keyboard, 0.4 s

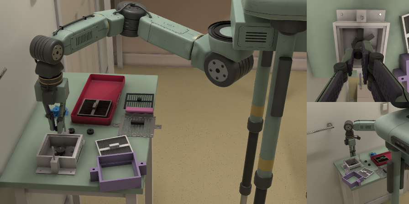R -287 847 1186, -1 100 0, 100 1 -8, 12. Base. Camera 1690, 0 54 84, 100 0 0

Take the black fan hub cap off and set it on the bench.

> a25 f14 w79 x12
